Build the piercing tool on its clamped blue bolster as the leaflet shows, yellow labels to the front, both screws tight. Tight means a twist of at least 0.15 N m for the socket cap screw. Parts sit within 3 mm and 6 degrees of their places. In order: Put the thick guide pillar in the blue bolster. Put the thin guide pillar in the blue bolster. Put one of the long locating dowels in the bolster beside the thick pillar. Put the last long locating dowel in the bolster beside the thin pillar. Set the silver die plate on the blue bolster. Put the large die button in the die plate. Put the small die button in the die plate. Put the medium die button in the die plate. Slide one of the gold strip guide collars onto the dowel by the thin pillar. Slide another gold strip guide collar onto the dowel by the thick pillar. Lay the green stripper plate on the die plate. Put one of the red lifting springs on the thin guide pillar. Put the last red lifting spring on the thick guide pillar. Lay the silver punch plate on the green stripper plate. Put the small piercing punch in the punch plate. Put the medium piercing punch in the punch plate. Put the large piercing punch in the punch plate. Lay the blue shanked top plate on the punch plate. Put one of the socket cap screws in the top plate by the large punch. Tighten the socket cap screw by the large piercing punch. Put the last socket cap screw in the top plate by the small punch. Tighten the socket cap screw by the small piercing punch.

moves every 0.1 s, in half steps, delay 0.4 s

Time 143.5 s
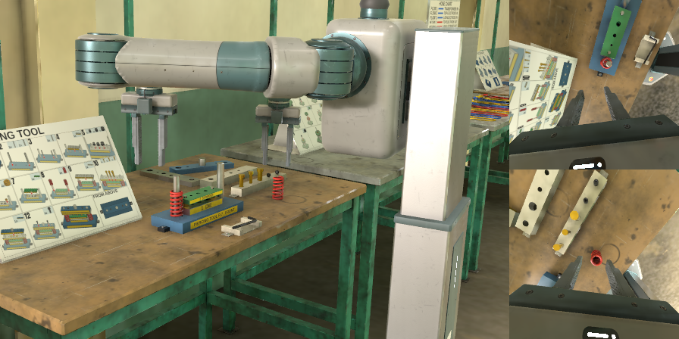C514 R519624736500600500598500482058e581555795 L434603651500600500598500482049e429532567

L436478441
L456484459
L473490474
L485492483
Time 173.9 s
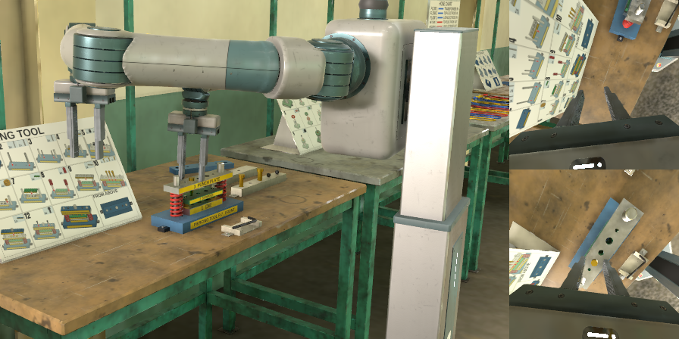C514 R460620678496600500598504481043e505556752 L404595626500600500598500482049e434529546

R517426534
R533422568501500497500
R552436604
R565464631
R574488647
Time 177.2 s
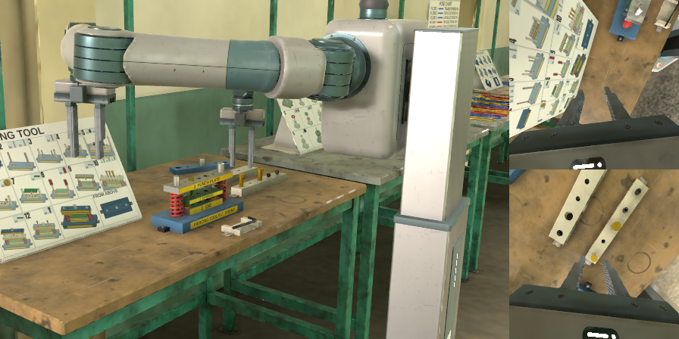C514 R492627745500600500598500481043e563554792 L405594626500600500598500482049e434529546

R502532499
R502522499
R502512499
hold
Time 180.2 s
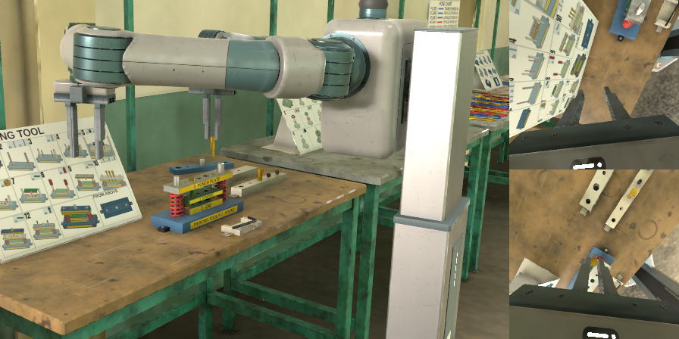C514 R470600714501600501598500481017e527542776 L404594626500600500598500482049e434529546

R501500445
R502500470500500500500
hold
hold
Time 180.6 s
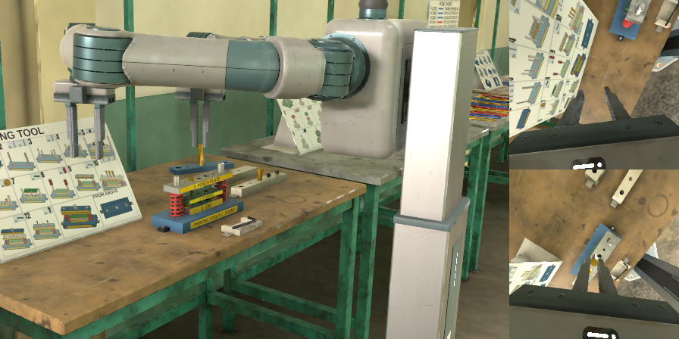C514 R464601691500600501598500481017e510542761 L404595626500600500598500482049e434529546

hold
hold
hold
hold
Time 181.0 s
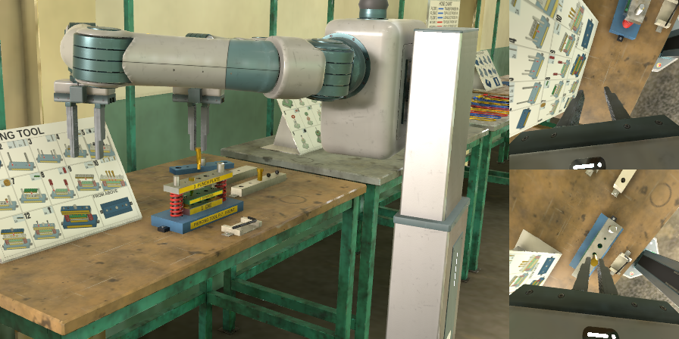C514 R464601684500600501598500481017e506542756 L404594626500600500598500482049e434529546

hold
R505498502
hold
hold
R504498503
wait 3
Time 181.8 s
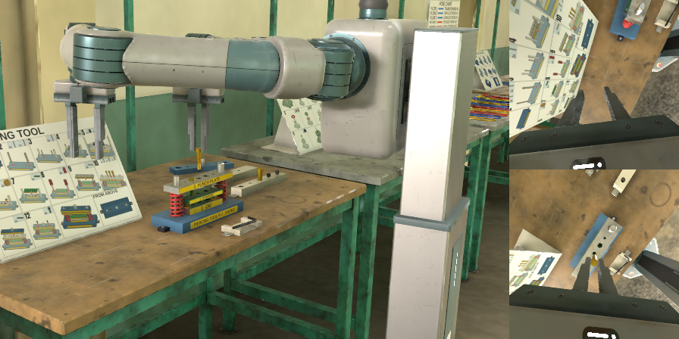C514 R464601684500600501598500481017e506542756 L404594626500600500598500482049e434529546

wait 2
R503508501499500503500
R504520498497500504500
R504530498
R503532501
R503530501
R503530501
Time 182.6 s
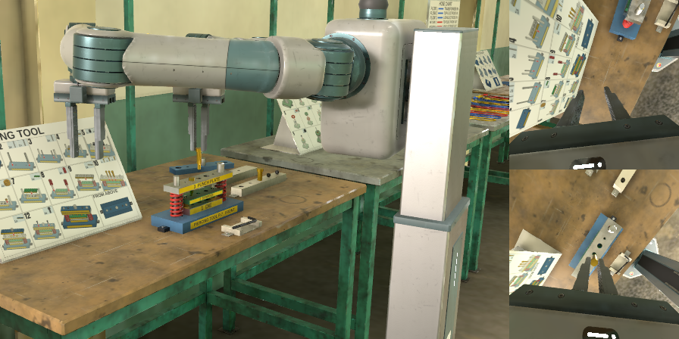C514 R464602684500600501598500481017e506543757 L404594626500600500598500482049e434529546

R503536501499500503500
R503546501500500504500
R504548500501500506500
R504544500503500505500
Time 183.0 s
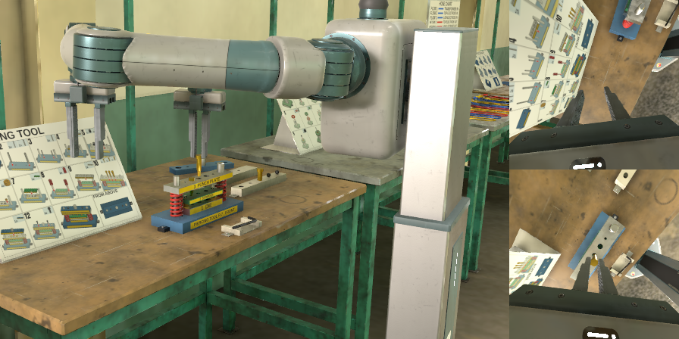C514 R464607684499600500598501481017e507546757 L404594626500600500598500482049e434529546

R503536501
R503528501
R501522502499500498500
R501514502
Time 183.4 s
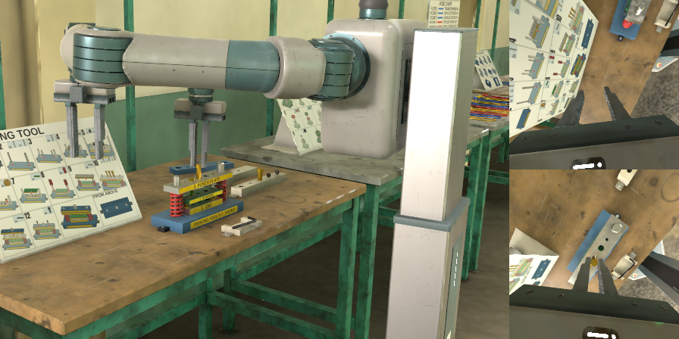C514 R464614684497600500598503481017e508550758 L404594626500600500598500482049e434529546

R501508502
hold
R503500501500500500500
hold
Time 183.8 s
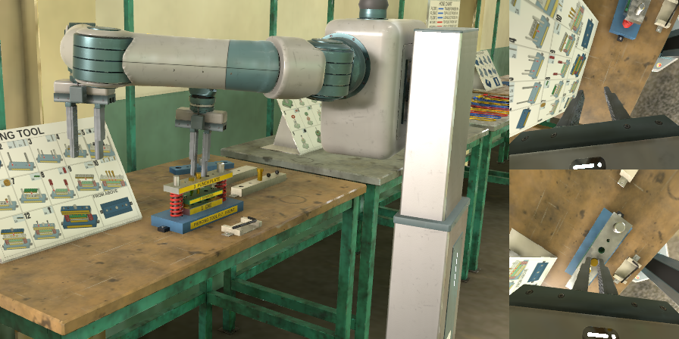C514 R464619684496600501598504481017e508554757 L404594626500600500598500482049e434529546

hold
R503500501500500500529
hold
hold
hold
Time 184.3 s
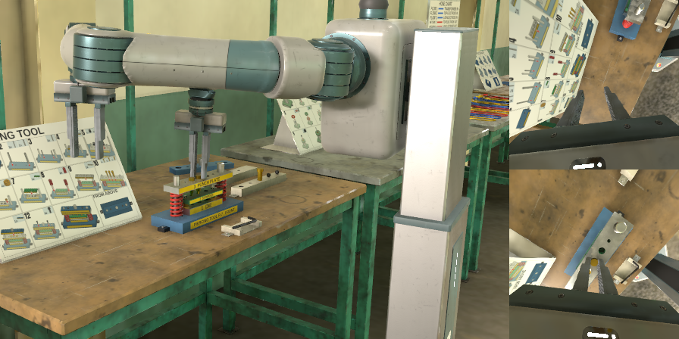C514 R464620684497600500598503481017e508554757 L404594626500600500598500482049e434529546

R503490501
R503478501
R505454506
R511426517
R524414542
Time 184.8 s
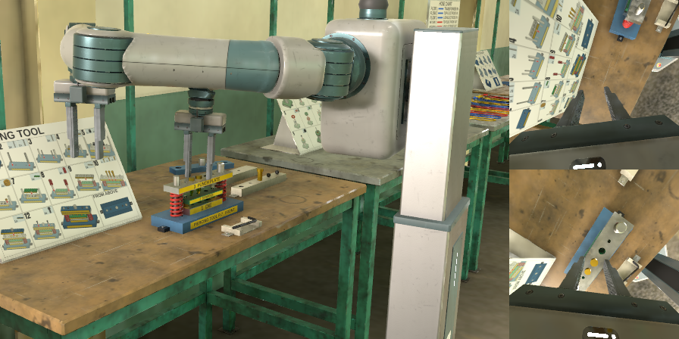C514 R464620684497600501598503481046e508555757 L404594626500600500598500482049e434529546

R541424575
R557448606499500498500
R570478626
R574502633
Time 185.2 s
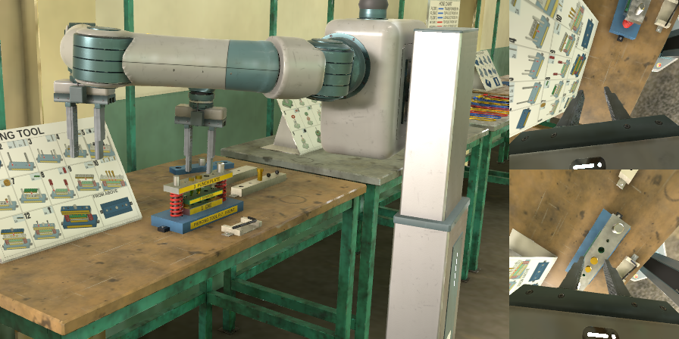C514 R465615685497600500598503481046e508551758 L404595626500600500598500482049e434529546

R574522635
R574534635501500497500
R572542634e636510576
R574546633
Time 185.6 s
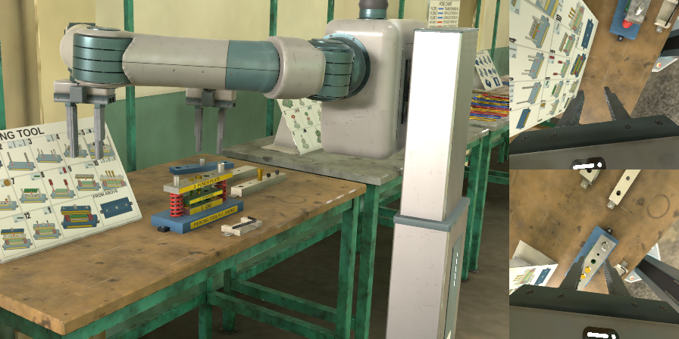C514 R472605699497600500598503481046e519545770 L404594626500600500598500482049e434529546

R571548632
R573550631
R573550631501500497500
R572548630
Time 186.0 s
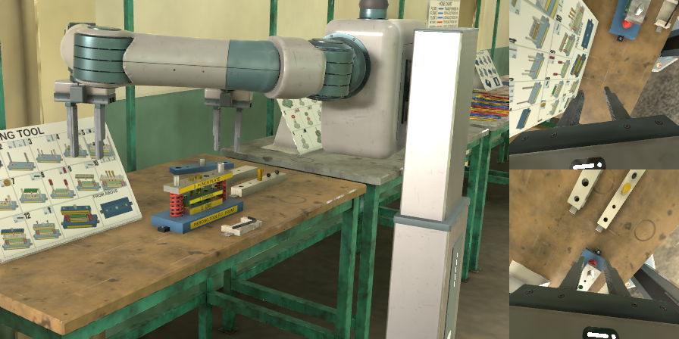C514 R483610720498600500598502482046e540548784 L404594626500600500598500482049e434529546

R569548629
R562542614
R551534593
R536524565
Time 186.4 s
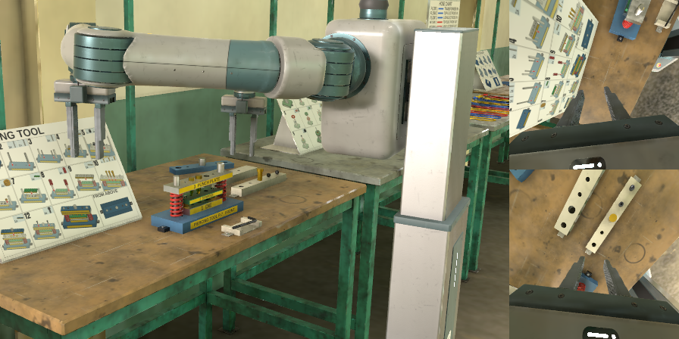C514 R494618741499600500598501482046e563549792 L405594626500600500598500482049e434529546

R524514542
R514506522
hold
hold
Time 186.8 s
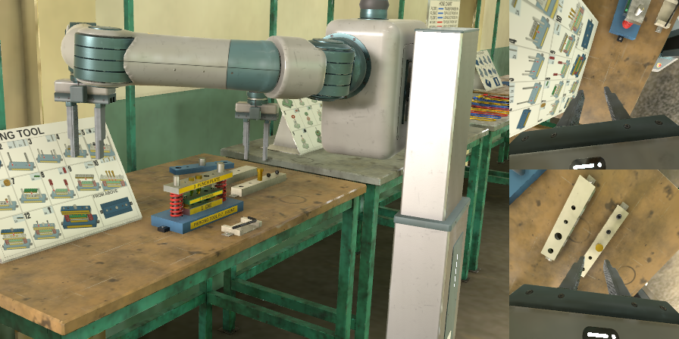C514 R504625760500600500598500482046e582550795 L405594626500600500598500482049e434529546

hold
hold
hold
hold
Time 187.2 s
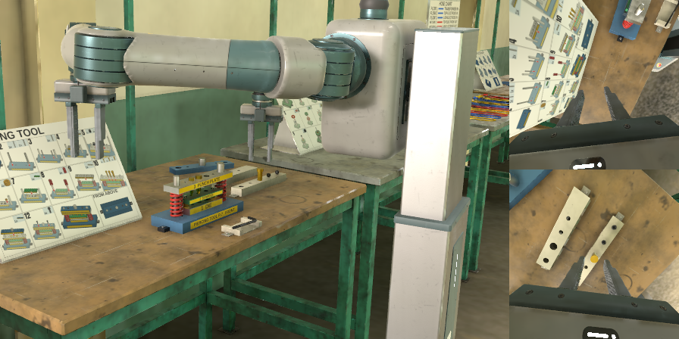C514 R507627766500600500598500482046e587550796 L405594626500600500598500482049e434529546

hold
R500498496
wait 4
R501510497
R501524497
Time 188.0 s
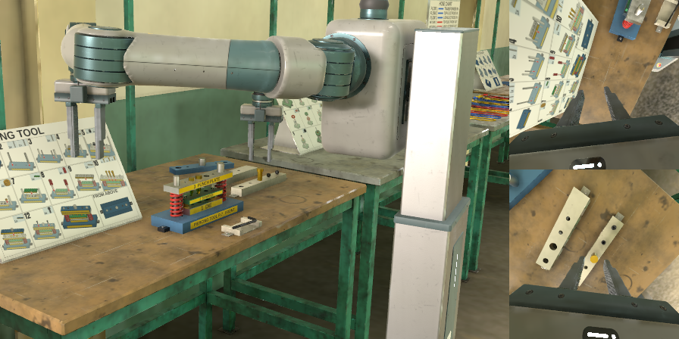C514 R507627765500600500598500482046e586550796 L405594626500600500598500482049e434529546

R501534497
R501538497e490510498
R502532499500500500500
R502522499
R502512499
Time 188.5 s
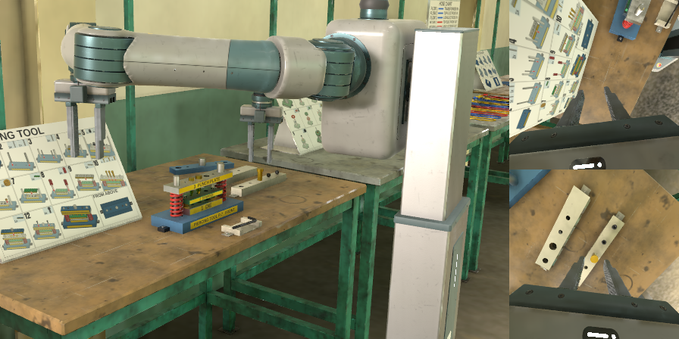C514 R507628765500600500598500482046e586551796 L405594626500600500598500482049e434529546

hold
hold
hold
hold
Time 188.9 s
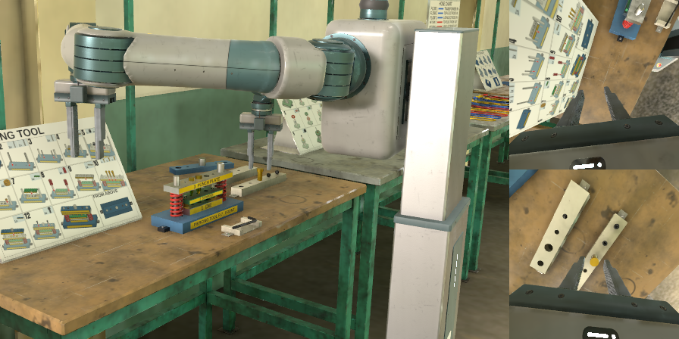C514 R507634765500600500598500482046e585552795 L405594626500600500598500482049e434529546

R502498499500500500460
R502498499500500500460
R502498499500500500460
hold
R502490499
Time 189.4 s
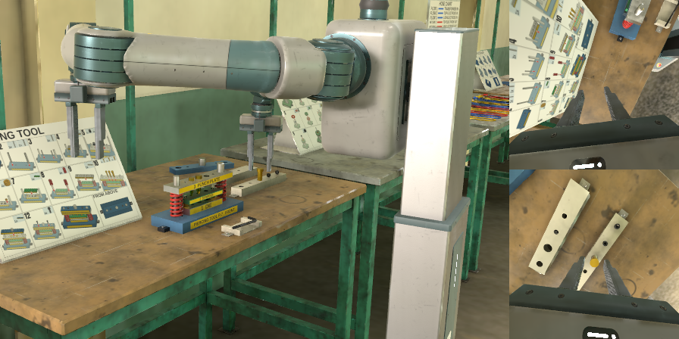C514 R507635765500600500598500482046e585552795 L405594626500600500598500482049e434529546

R502476499
R501456497
R501436497
R494418485
